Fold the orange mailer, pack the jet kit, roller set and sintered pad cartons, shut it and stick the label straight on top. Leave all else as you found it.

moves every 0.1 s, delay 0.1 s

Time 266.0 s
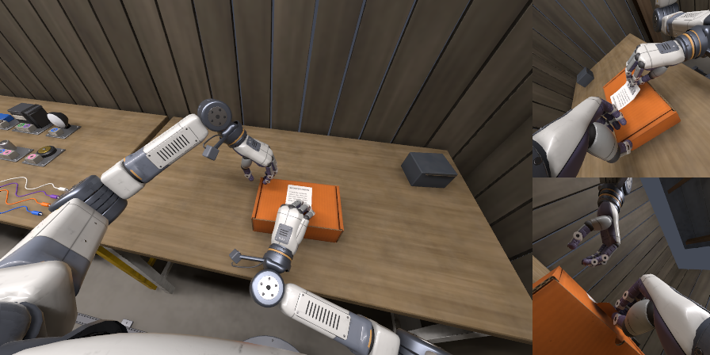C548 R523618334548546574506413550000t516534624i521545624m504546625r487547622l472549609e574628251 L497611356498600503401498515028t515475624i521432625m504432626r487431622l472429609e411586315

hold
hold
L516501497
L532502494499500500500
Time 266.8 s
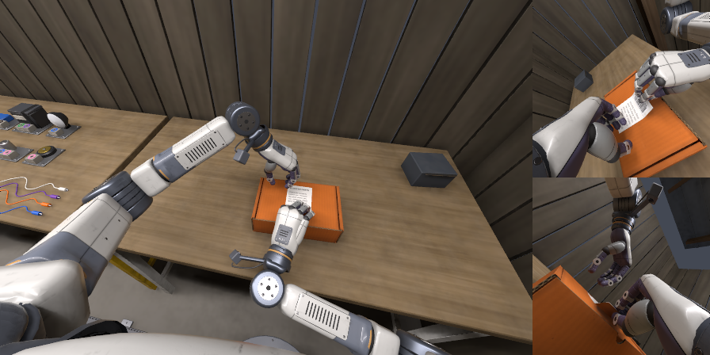C548 R523618334549546574506413550000t516534624i521545624m504546625r487547622l472549609e574628251 L514612352498600502401497515028t515475624i521432625m504432626r487431622l472429609e423587319

L532514494
L525519495499500500500
L513518497
L504513499
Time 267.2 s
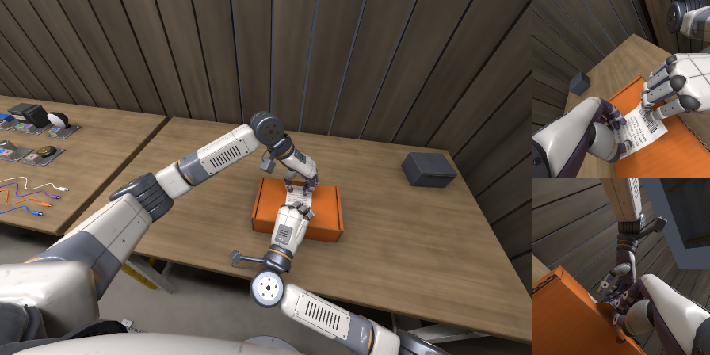C548 R523618334549546574506413550000t516534624i521545624m504546625r487547622l472549609e574628251 L527619350497600500401497515028t515475624i521432625m504432626r487431622l472429609e435590320

L500509500
L499509500m500499500
hold
L498509501
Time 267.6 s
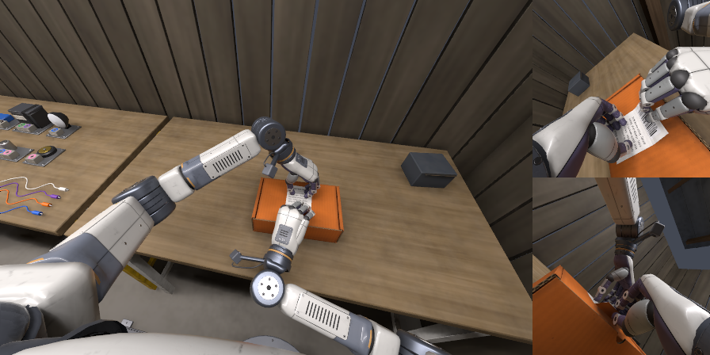C548 R524618334549546574506413550000t516534624i521545624m504546625r487547622l472549609e575628252 L527621350499600500401499515026t515475624i521433625m504433625r487431622l472429609e435591320

Li500498501m500497501
hold
Li500497501m500497501
Lm500497501
Rt500506498i499496498
Rt500502500i500499500m500499500 Lm500496501
Rt500499500i500501500m500501500r500501500l500501500 Li500496502
Rt500497500i500503501m500503500r500504500l500504500
Rt500495500i500505501m500506500r500506500l499505500
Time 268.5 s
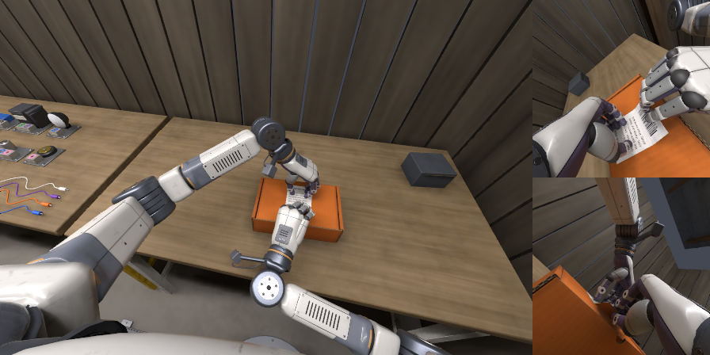C548 R524618334549546574506413550000t517533624i521546624m504546625r487548622l472549609e575628252 L527620350499600500401499515028t515475624i521433625m504431625r487431622l472429609e435591320

Rt499492500i500514502m500515500r500513500l499512500 Li500495501m500498501
Rt498492500i500515502m500511500r500511500l500510500 Lm500499501
Rt498494500i500510500m500509500r500508500 Li499494501
R500501499t497494500r500504500l501505500
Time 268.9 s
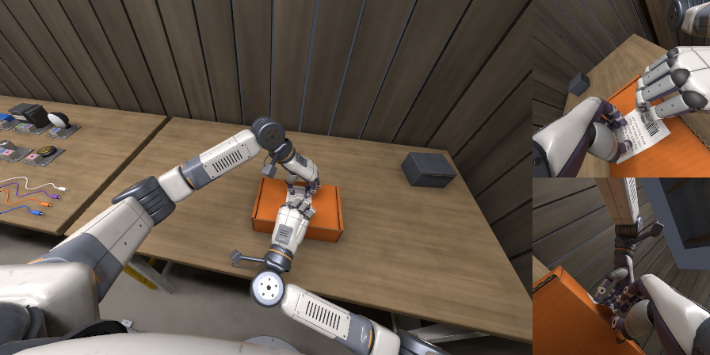C548 R524618334549546574506413549018t517527624i521560626m504559625r487560622l472560609e575628252 L527620350499600500401499515028t515475624i521433625m504430625r487431622l472429609e435591320

R499501494t497494500 Li499493501m500500501
R499501489 L498509501
R498500485t496493500 Li500493501m499500501
R497500482t495493501
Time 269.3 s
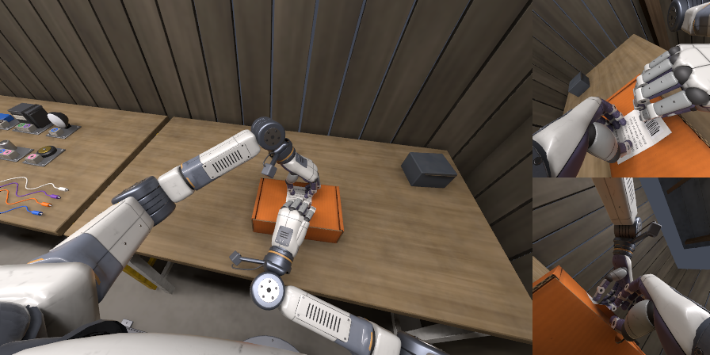C548 R524617332549546575506413549020t518527624i521561625m504561625r487562622l472564609e575629250 L527620350499600500401499515028t515475624i521431625m504432625r487431622l472429609e435591320

R496500478
R495499476t494493500e500503489 Li500497501
R496499481t494493500e500502493
Rt494494500 Lt498500500i499499501m500497502
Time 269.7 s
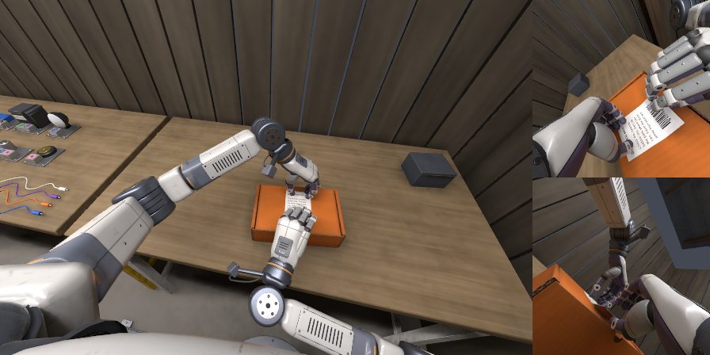C548 R523617324549546575506413549023t514524624i521561625m504561625r487562622l472564609e575630246 L527620350499600500401499515029t516475624i521429626m504433625r487431622l472429609e435591320

Rt498497500
Rt500499500
Rt501500500 Li499500500
Rt502501500 Li499501500
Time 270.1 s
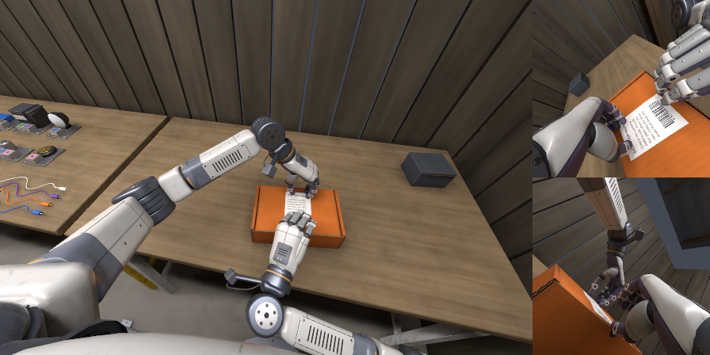C548 R522617323549546574506413550025t512521624i521561625m504561625r487562622l472564609e575630246 L528620350500600500401500515029t515475624i521429626m504433625r487431622l472429609e435591320

R501502503
R501503504t503502500 Lt501500500m501496501
Rt503501501 Li499502500
Rt503501501
R500501502 Li499503499m500496501
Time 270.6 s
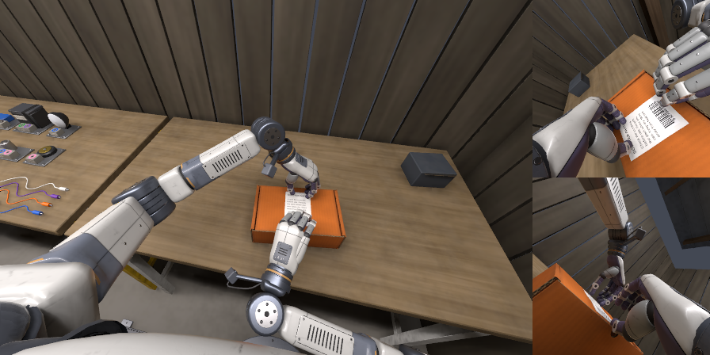C548 R522617323549546574506413550022t514524624i521561625m504561625r487562622l472564609e575630246 L528620350500600500401499515029t515475624i521429626m504432625r487431622l472429609e435591320

hold
R504494501t502499500 Li499503499
R512481499500499500500 Li499504500
R523477499500497502500t500502500 L497505502t501499500
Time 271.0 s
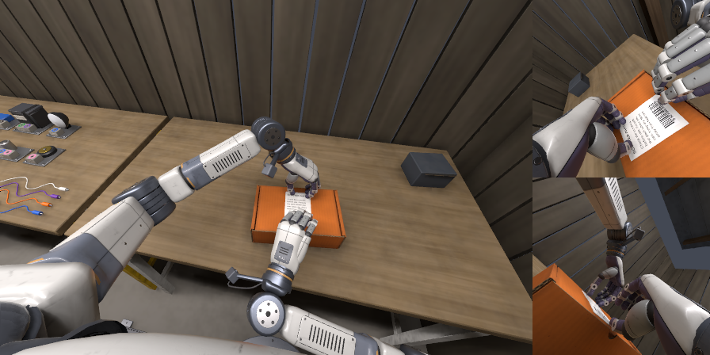C548 R525613323548546575506413550022t516524625i521561625m504561625r487562622l472564609e577629246 L528620350499600500401499515029t515475624i521430625m504431625r487431622l472429609e435591320

R536485502500494504500t499506500 L497496501
R545495503500492504500t499508500e559479490 L496492495i500505499
R548498502500491505500e565471487 L494493481t499500500i501501500m500501500
R547498503500491505500e563466484 L493499475500499500500i501499500m500503499
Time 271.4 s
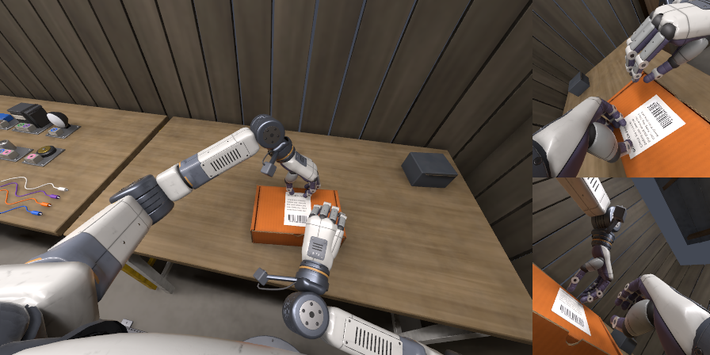C548 R539610323538549579506414550016t515530625i521561625m504561625r487562622l472564609e592624242 L526618347498600500401498515028t516474624i520434625m504428626r487431622l472429609e434590320

R545499505500491505500e558460484 L495505485500497500500i501498500
R545499510499491505500 L498509496499496499500i500498500
R545500516499491505500 L499511501499496499500
R544499518500491505500 L500508500499496499500
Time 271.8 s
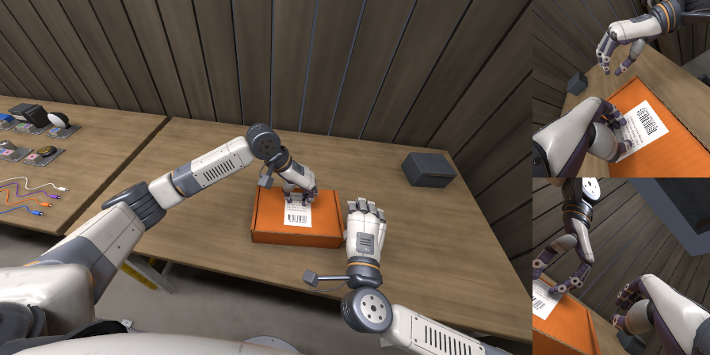C548 R561609327521552583505415552014t515532625i521561625m504561625r487562622l472564609e623602235 L524621342499600500400499510027t515475624i521432625m504432625r487431622l472429609e429594317

R543499518500491505500 L499506500
R543499519500492504500 L499502500t501500500
R543500520500495503500 L500493500
R541500520500497502500 L499489493
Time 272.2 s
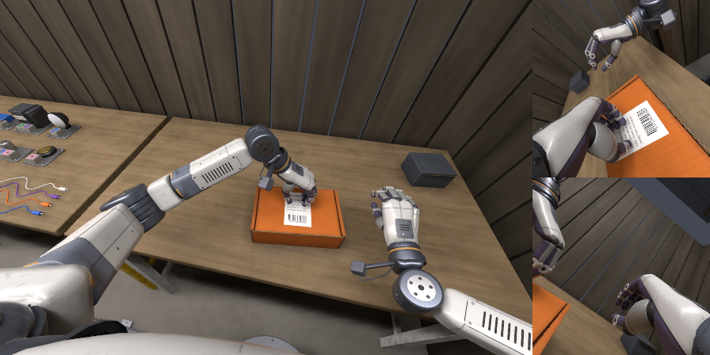C548 R579609336508553585504415553014t515532625i521561625m504561625r487562622l472564609e635583229 L524620342499600499400499508028t515474624i521432625m504431625r487431622l472429609e429594317

R541498519 L498493480
R534498514 L498502476
R517499507 L499507486
L500509496
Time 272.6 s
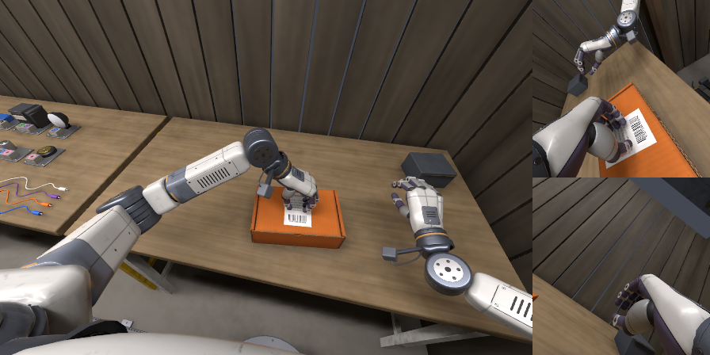C548 R593608342507553585504415553014t515532625i521561625m504561625r487562622l472564609e638576228 L524619335499600499400499508028t515474624i521432625m504431625r487431622l472429609e426595316

L500510500
L500508500
hold
L499502500
